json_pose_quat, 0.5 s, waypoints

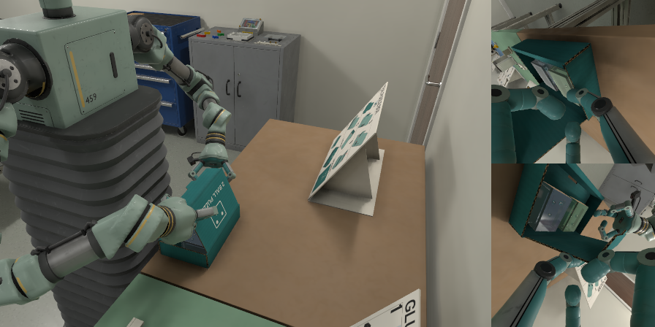R 386 -98 139, -1 80 -60, -1 60 80, 12, tips 0 3 145, 17 9 108, -17 10 109. L 328 102 57, 25 -73 -64, -21 60 -77, 10, tips 0 -1 146, 16 -9 108, -17 -10 108. Base. Camera 725 -655 688, -31 79 -53, 93 36 1
{"right": {"position": [0.386, -0.098, 0.139], "rotation": [0.002, 0.005, -0.895, -0.446], "gripper": 0.012, "thumb": [0.000, 0.003, 0.145], "index": [0.017, 0.009, 0.108], "middle": [-0.017, 0.010, 0.109]}, "left": {"position": [0.328, 0.102, 0.057], "rotation": [0.069, -0.148, 0.893, -0.420], "gripper": 0.010, "thumb": [0.000, -0.001, 0.146], "index": [0.016, -0.009, 0.108], "middle": [-0.017, -0.010, 0.108]}, "base": [0.000, 0.000, 0.000]}

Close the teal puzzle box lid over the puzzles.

{"right": {"position": [0.351, -0.098, 0.101], "rotation": [0.000, 0.006, -0.932, -0.363], "gripper": 0.010, "thumb": [0.000, -0.001, 0.147], "index": [0.017, 0.009, 0.109]}, "left": {"position": [0.327, 0.100, 0.049], "rotation": [0.066, -0.149, 0.895, -0.416], "gripper": 0.025, "thumb": [0.000, 0.024, 0.155], "middle": [-0.017, -0.010, 0.109]}}
